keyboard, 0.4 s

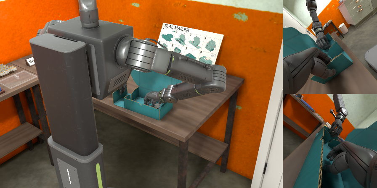R 10 858 1314, -23 94 26, -63 -34 70, 19, tips 13 24 104, 17 56 106, 3 56 106, -11 56 102, -23 58 92. L -150 831 1420, 18 98 -11, -84 21 51, 11, tips 13 -28 104, 18 -53 105, 3 -51 105, -11 -52 103, -24 -53 92. Base. Camera 879, -2 51 86, 100 3 0

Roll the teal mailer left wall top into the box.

R> z21 thumb 0 -1 0 L> f1 x5 index 0 6 0 middle 0 5 0 ring 0 5 0 little 0 3 0
